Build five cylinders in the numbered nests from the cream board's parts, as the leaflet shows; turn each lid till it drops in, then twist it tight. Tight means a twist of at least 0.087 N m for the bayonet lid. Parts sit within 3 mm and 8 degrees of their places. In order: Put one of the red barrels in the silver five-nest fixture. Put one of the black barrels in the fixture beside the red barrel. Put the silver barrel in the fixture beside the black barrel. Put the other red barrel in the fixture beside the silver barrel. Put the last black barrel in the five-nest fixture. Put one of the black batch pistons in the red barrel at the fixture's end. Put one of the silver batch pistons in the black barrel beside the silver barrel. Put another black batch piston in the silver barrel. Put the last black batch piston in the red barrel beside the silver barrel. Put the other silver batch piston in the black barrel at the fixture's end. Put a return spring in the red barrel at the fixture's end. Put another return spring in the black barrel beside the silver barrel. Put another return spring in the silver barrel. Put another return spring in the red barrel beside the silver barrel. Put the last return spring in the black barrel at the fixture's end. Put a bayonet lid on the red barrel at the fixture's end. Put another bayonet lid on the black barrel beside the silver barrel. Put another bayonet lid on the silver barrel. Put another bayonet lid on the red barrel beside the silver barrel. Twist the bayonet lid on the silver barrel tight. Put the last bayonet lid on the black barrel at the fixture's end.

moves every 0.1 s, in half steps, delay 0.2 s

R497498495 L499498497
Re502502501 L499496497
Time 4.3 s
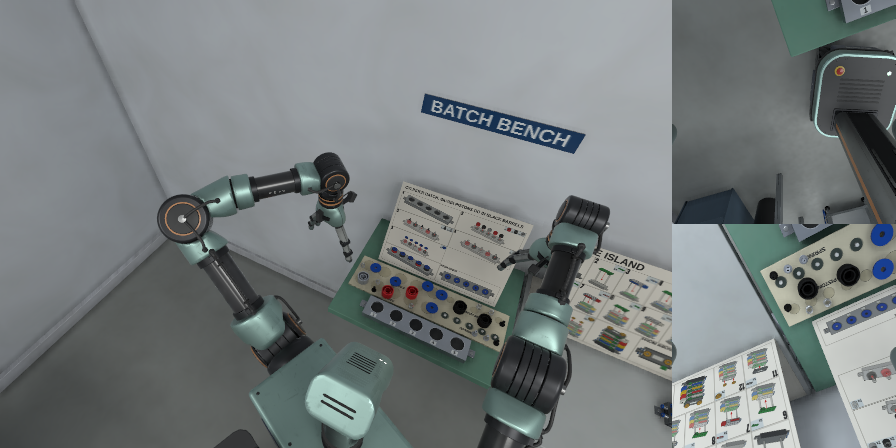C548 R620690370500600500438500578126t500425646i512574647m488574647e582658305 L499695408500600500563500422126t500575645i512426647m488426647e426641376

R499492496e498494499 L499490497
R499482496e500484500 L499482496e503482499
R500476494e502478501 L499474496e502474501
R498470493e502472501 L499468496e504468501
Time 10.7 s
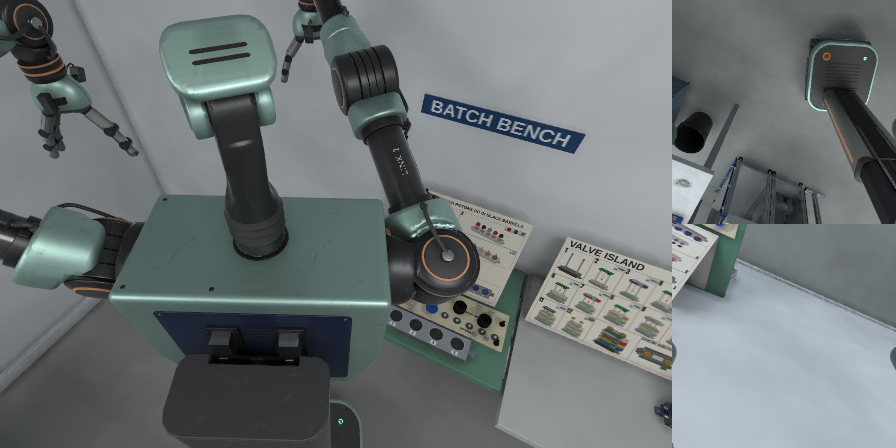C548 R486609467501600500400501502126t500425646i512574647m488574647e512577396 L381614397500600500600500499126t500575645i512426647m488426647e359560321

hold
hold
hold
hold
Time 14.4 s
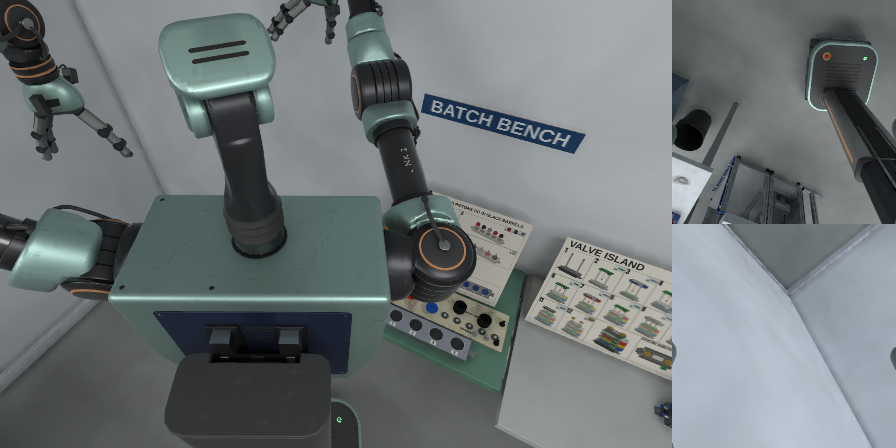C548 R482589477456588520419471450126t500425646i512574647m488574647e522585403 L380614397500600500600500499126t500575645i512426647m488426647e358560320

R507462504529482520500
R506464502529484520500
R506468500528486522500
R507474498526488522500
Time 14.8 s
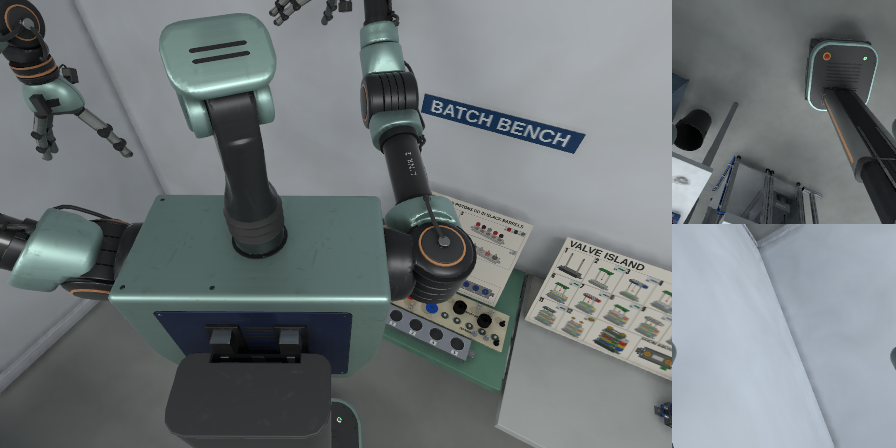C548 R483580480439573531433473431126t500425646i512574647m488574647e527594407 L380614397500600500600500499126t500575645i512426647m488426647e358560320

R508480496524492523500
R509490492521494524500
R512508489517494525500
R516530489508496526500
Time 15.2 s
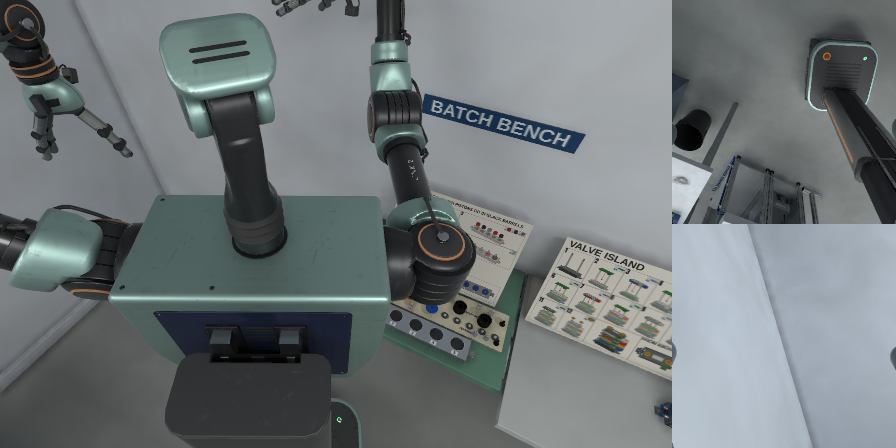C548 R483575480427557538441476423126t500425646i512574647m488574647e530602408 L380614397500600500600500499126t500575645i512426647m488426647e358560320

R520554490497498527500
R522576491485498525500
R527596490476500521500
R527608488470502520500
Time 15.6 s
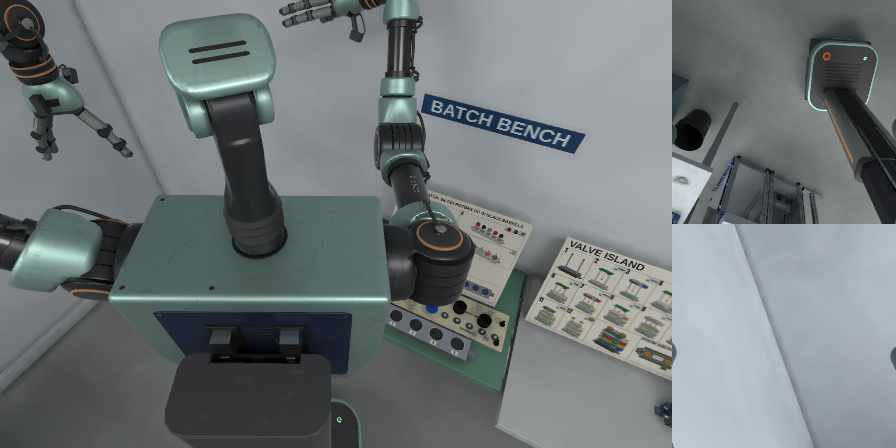C548 R487586478416540537449465422126t500425646i512574647m488574647e537625408 L380614397500600500600500499126t500575645i512426647m488426647e358560320

R530618485466502520500
R535628482460506518500
R538630481458510513500
R545634479456514511500
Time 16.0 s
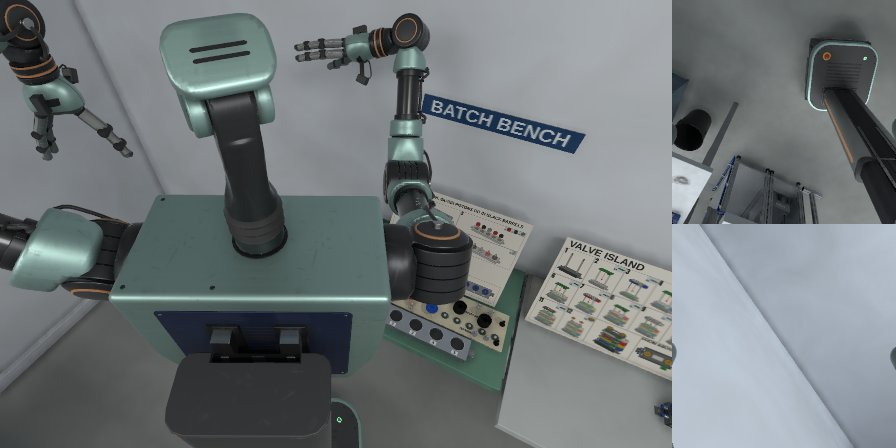C548 R492608476412536530453443432126t500425646i512574647m488574647e541641404 L380614397500600500600500499126t500575645i512426647m488426647e358560320

R552636477457520509500
R560640474456524504500
R567644470454528499500
R573648465453532495500
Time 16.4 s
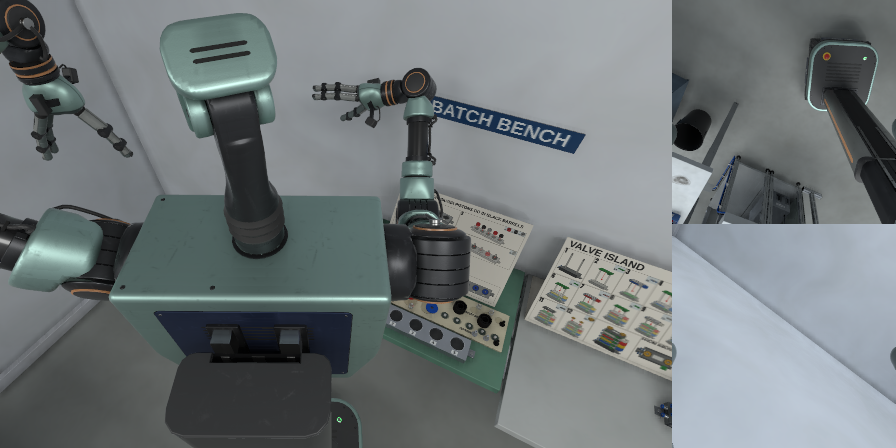C548 R501637472413539530451422460126t500425646i512574647m488574647e549660393 L380614397500600500600500499126t500575645i512426647m488426647e358560320

R579646461456536492500
R581640453458536488500
R584638444459538484500
R583630435461536483500
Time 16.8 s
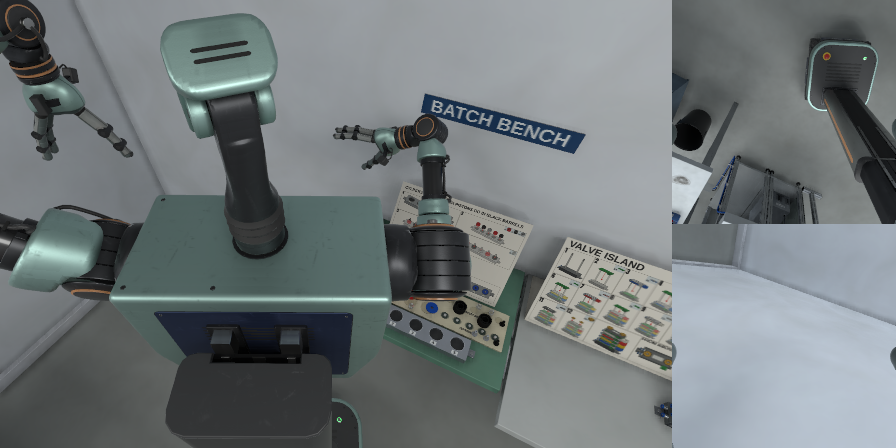C548 R520672464425555535443418506126t500425646i512574647m488574647e563675372 L381614397500600500600500499126t500575645i512426647m488426647e358560320

R579620428463536483500
R575610422466534482500
R572602417468532483500
R569590415470530482500
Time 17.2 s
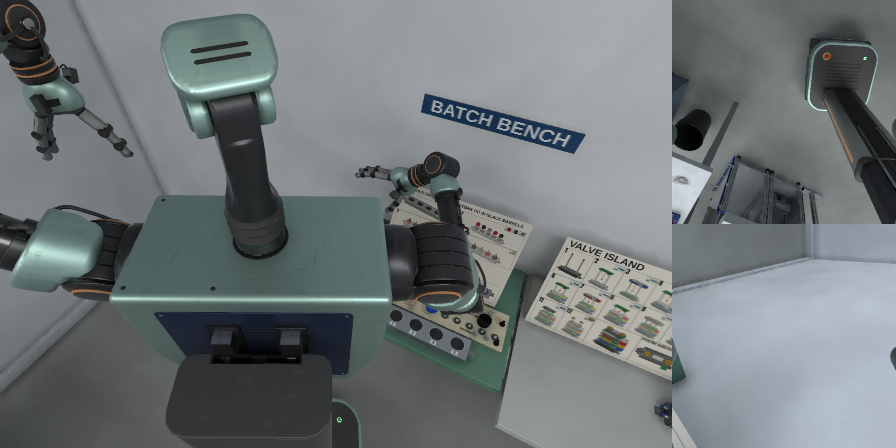C548 R535696451440572536440430539126t500425646i512574647m488574647e571680357 L381614397500600500600500499126t500575645i512426647m488426647e358560320

R563580414472528482500
R560574410474526483500
R553562412479522482500
R549556411479522482500
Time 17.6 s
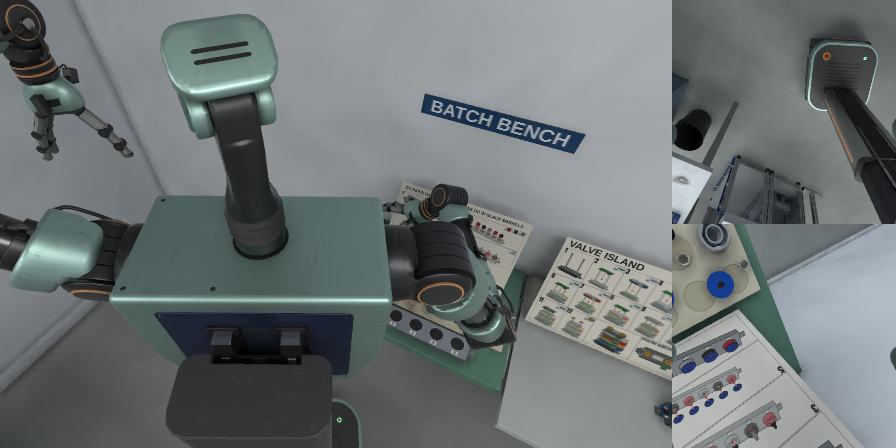C548 R551718431459587529444451567126t500425646i512574647m488574647e583678335 L381614397500600500600500499126t500575645i512426647m488426647e358560321

R544546414480520483500
R539540416482518483500
R536536419484516484500
R530528424485514487500
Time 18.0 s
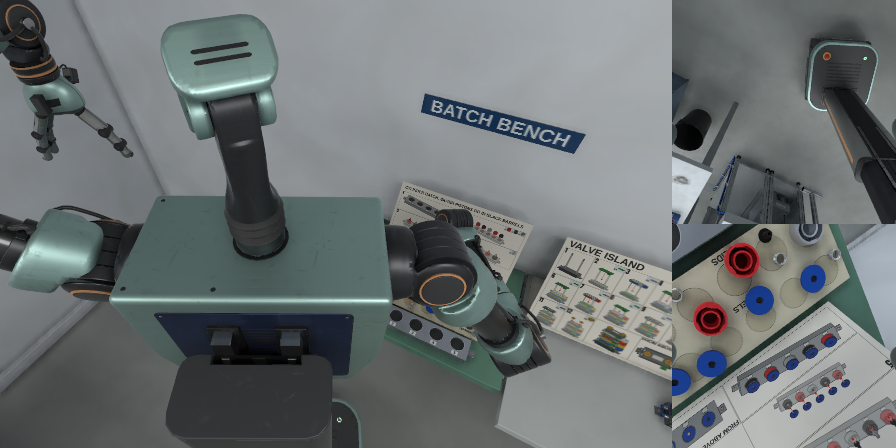C548 R561729412475594521451469581126t500425646i512574647m488574647e591672321 L381614397500600500600500499126t500575645i512426647m488426647e358560321

R527524425485512487500
R524520430487510487500
R519516432489510490500
R515512436491508490500
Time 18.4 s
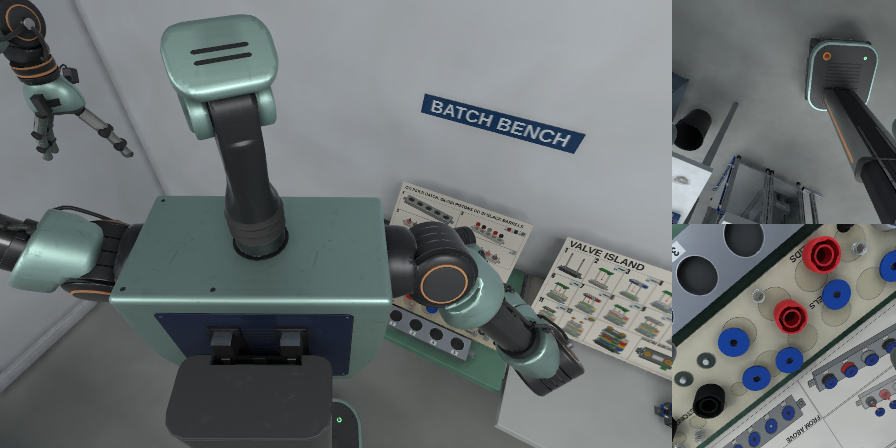C548 R567735396486598513456482588126t500425646i512574647m488574647e597664313 L381614397500600500600500499126t500575645i512426647m488426647e358560321

R513510441491506490500
R510508444492506493500
R508506450492506493500
R505504453494504494500
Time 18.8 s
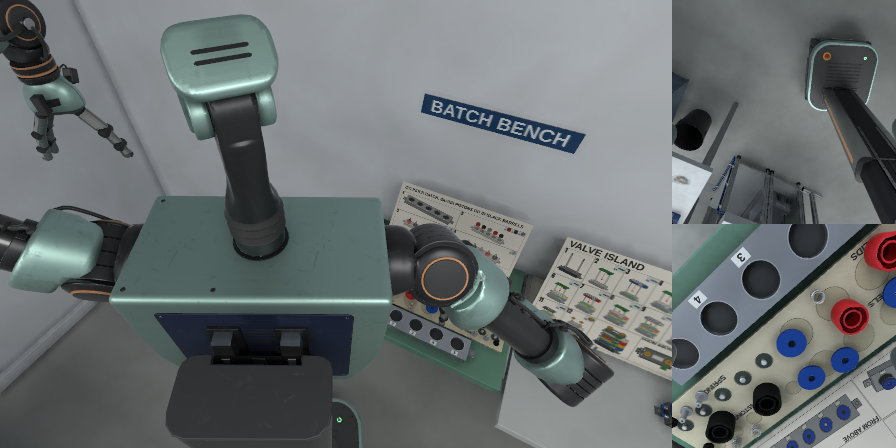C548 R570737384493599508460490591126t500425646i512574647m488574647e602656308 L381614397500600500600500499126t500575645i512426647m488426647e358560321

R506504458494504494500
R504502463495504496500
R503502467495504496500
R501500471
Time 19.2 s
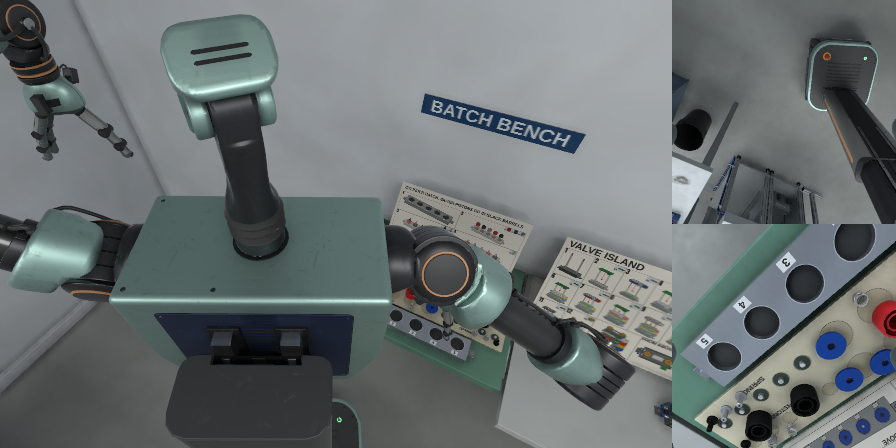C548 R572738376497600504463496593126t500425646i512574647m488574647e604652306 L381614397500600500600500499126t500575645i512426647m488426647e358560321

R500500475496500499500
R501500479496500499500
R499500483
R500498487499502497500
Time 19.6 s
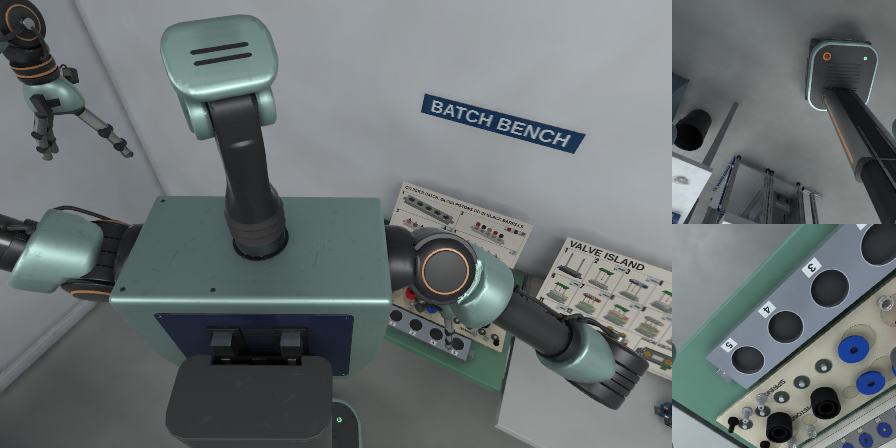C548 R572739370499600501464499593126t500425646i512574647m488574647e606648305 L381614397500600500600500499126t500575645i512426647m488426647e358560321

hold
hold
hold
hold
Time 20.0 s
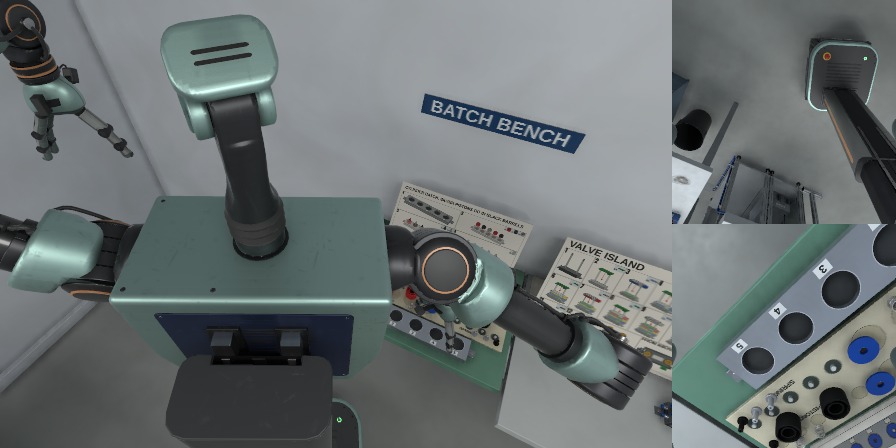C548 R572739368500600500464500593126t500425646i512574647m488574647e606647305 L381614397500600500600500499126t500575645i512426647m488426647e358560321

hold
R499498497
R499498496
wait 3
R497500508t500507500i500494500m500494500
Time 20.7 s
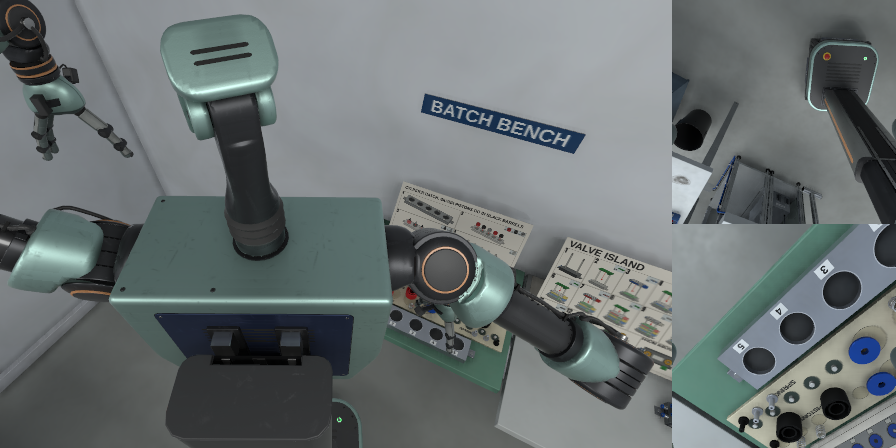C548 R572739368500600500464500593126t500425646i512574647m488574647e607646305 L381614397500600500600500499126t500575645i512426647m488426647e358560321

R492502516t500512500i500488500m500488500
R482506534t500511500i500489500m500489500
R471510554t500509499i500490499m500490499
R462516568t500507500i500489500m500489500
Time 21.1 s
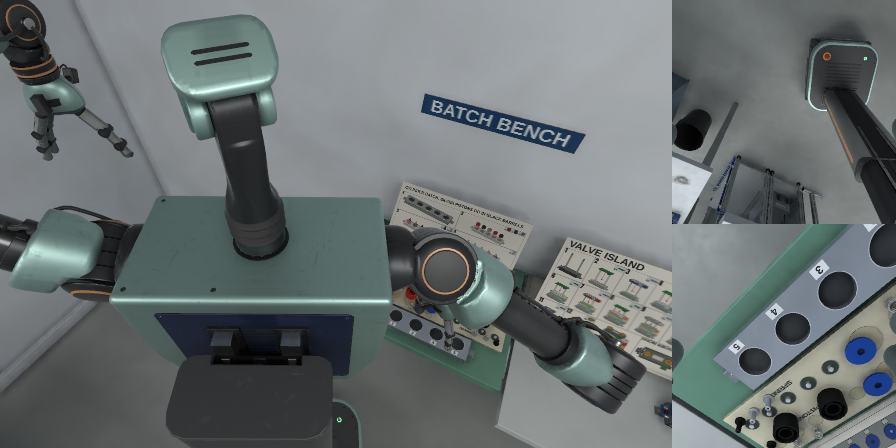C548 R571739370500600500464500593113t500434646i512564647m488564647e600656303 L381614397500600500600500499126t500575645i512426647m488426647e359560321

R456520580t500506500i500489500m500489500
R452524587500500500500t500506500i500488500m500488500
R448528597t500506500i500489500m500489500
R445528600t500507500i500489500m500489500
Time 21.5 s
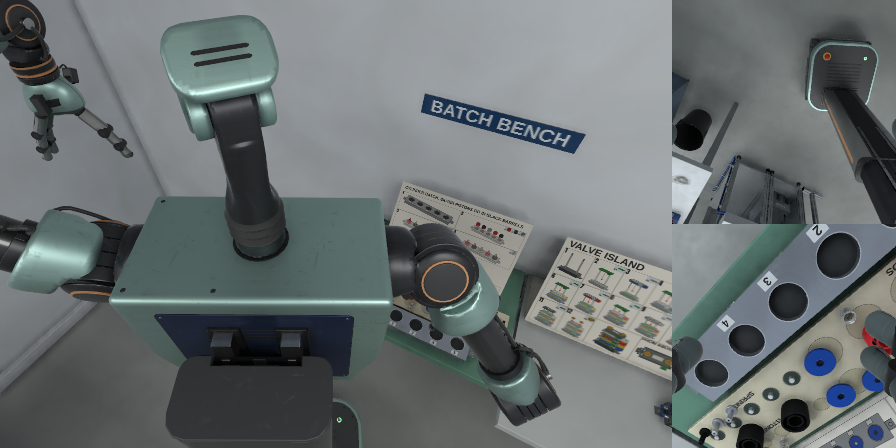C548 R564742383500600500465500593094t500442646i512553647m488553647e581676306 L381614397500600500600500499126t500575645i512426647m488426647e359560321

R450522593t500508500i500488500m500488500
R459516577t500509500i500490500m500490500
R473510550t500509500i500495500m500495500
R489504521502500501500t500509500i500497500m500497500
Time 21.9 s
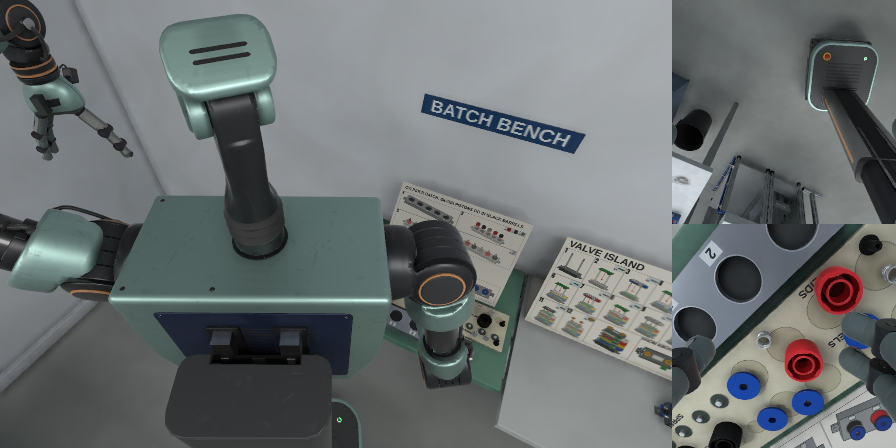C548 R552749406500600499464501593069t500452646i512538647m488538647e552691329 L380614397500600500600500499126t500575645i512426647m488426647e359560321

R498500506t500510500
Rt500506499i500493499m500493499
Rt500503500i500499500m500499500
Rt500506499i500496499m500496499
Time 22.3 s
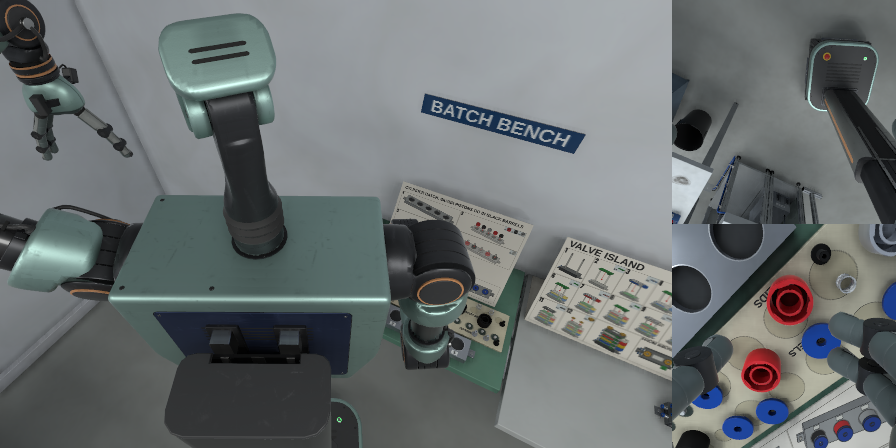C548 R549750411500600500464500593054t500463646i512534647m488534647e550692332 L380614397500600500600500500126t500575645i512426647m488426647e358560321

R500500500t500501500i500502500m500502500
R494502500
R487508500
R492522499
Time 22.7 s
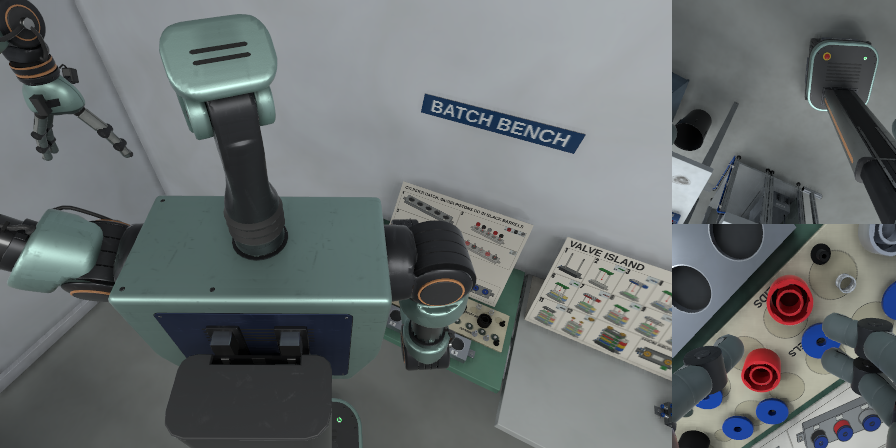C548 R549750412500600500464500593047t500467645i512531646m488531646e549692332 L380614397500600500600500499126t500575645i512426647m488426647e358560321

R498534499
R501548498
R501554498
R501548498
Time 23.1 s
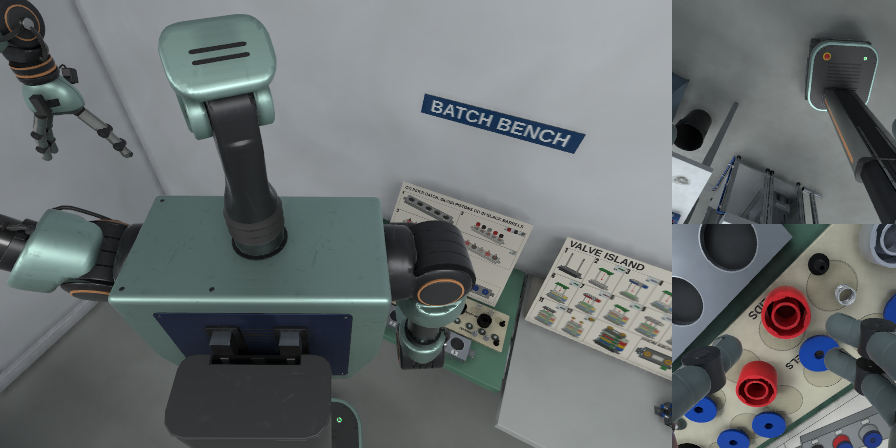C548 R547756412500600500464500593050t500466645i512532646m488532646e547692333 L380614397500600500600500500126t500575645i512426647m488426647e358560321

R501538498
R501524498
R501512498
hold
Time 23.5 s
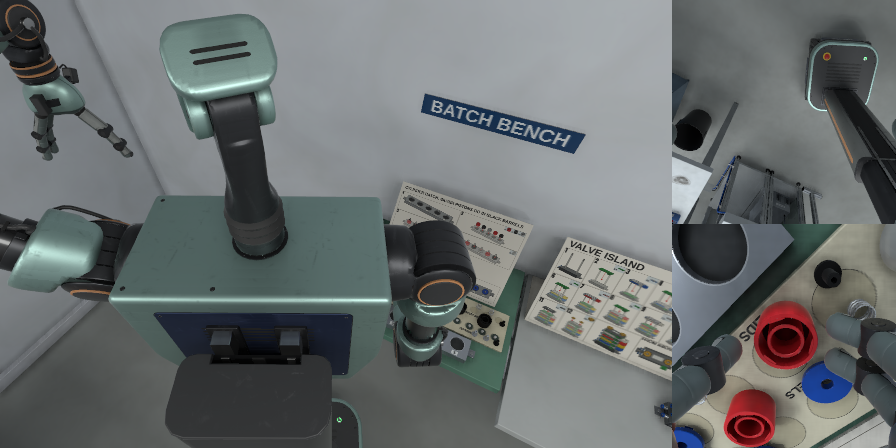C548 R547765412499600500464500593050t500466645i512532646m488532646e546692334 L381614397500600500600500499126t500575645i512426647m488426647e358560321

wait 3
Rt500505500i500495500m500495500
hold
Rt500505500
Rt500505500i500495500m500495500
